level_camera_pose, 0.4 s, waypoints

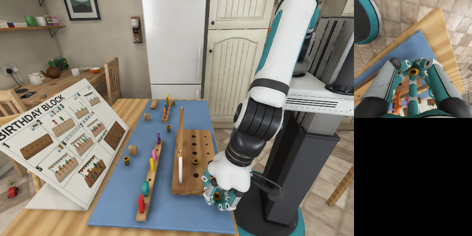R 98 412 276, -21 98 1, -98 -21 5, 12, tips 0 -14 146, 14 -4 147, 8 11 146, -8 11 146, -13 -4 147. Base. Camera 473, -1 51 86, 100 2 0
R525603319479598501402479505012t500500500i500500500m500500500r500500500l500500500 B500500500

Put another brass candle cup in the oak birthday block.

R518595356479598501402479505000t500503498i495502497m497496498r503496497l505502497
